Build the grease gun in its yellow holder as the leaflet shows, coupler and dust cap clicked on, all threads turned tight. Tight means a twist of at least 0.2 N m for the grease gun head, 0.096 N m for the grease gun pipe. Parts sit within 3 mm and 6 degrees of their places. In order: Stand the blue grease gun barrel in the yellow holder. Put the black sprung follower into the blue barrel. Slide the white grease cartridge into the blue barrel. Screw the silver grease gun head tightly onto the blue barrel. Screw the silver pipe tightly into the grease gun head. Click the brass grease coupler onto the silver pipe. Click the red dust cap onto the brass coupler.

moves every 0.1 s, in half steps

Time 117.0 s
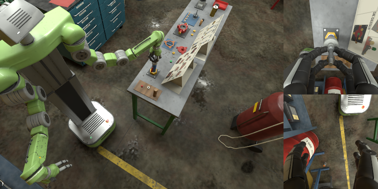C562 R386761251500600500564500577126t518426647i518574647m482574647r482426647e357723318 L533763472500600500584500446011t518513646i518487646m482495643r482505643e466728443

L491498503500546500500
L494498502500524500500
hold
hold
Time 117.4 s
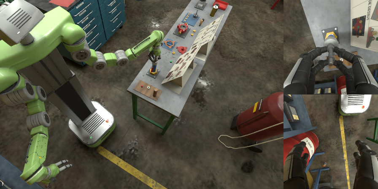C562 R386761251500600500564500577126t518426647i518574647m482574647r482426647e357723318 L532763472500600500574500433011t518513646i518487646m482495643r482505643e466728443

hold
Lt500489496i500517493m500511495r500489495
L497496499t501500500i500501500m500501500r500499500
Lt500501500i500499500m500499500r500501500
L497496499500494500500t500501500i500498500m500499500r500501500
L501498497500470500500t500501499i500498499m500498499r500502499
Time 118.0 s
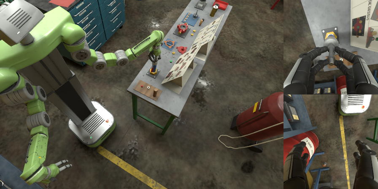C562 R386761251500600500564500577126t518426647i518574647m482574647r482426647e357723318 L532763472500600500575500434015t518516647i518485647m482493644r482507644e466728443

L505498496500440500500t500502499i500498499r500502499
L509496495500410500500t500506499i500494500m500491501r500510501
L511496496500392500500t500507500m500489503r500511503
L514498497500384500500t500506500m500489503r500511503
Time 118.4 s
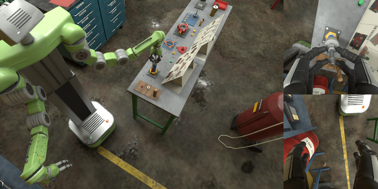C562 R386761251500600500564500577126t518426647i518574647m482574647r482426647e357723318 L534763471500600500599500487025t518521646i518480646m482486644r482514645e467725443

L515498501502382499500t500501500
L515496506502384499500t500498500m500496501r500504501
L513496508501384497500
L510496511499384498500
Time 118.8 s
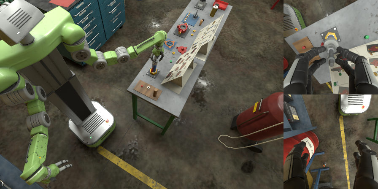C562 R386761251500600500564500577126t518426647i518574647m482574647r482426647e357723318 L538763472500600500575500566027t518522646i518479646m482479646r482521647e469719443

L507498514499384498500
L503498516500384500500
L499496517500384500500
L495496516502382499500
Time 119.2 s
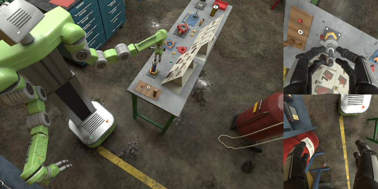C562 R386761251500600500564500577126t518426647i518574647m482574647r482426647e357723318 L540763475500600500500500600027t518521646i518479646m482479646r482521647e470713445

L493496517502382499500
L490496514500384500500
L486496513499384498500e493488504
L483498512501384497500e491504503
